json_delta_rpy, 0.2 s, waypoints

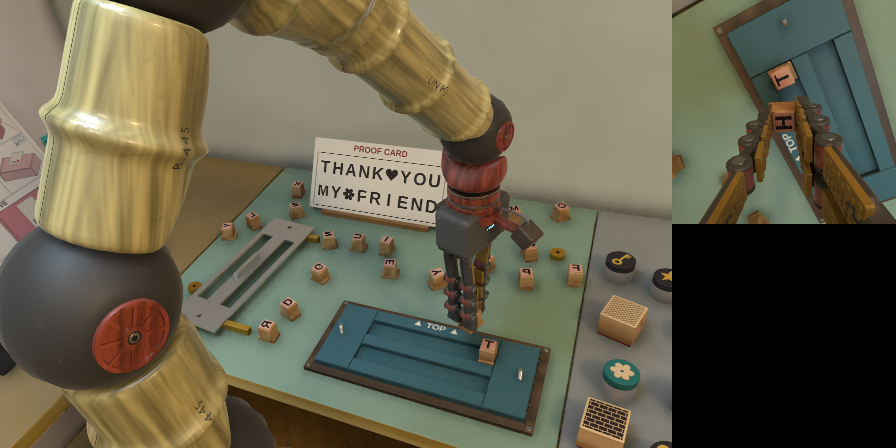R 359 -265 92, 0 0 -100, -75 67 0, 21. Base. Camera -248 -199 675, 81 14 -57, 10 -99 -11

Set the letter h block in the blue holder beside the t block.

{"arm": {"position": {"x": -12.3, "y": 4.7, "z": -10.4}, "rotation": {"roll": 0.0, "pitch": 0.0, "yaw": 19.0}, "grip": 0.14}, "base": {"forward": 0.2, "left": 0.1, "turn_left": 0.0}}
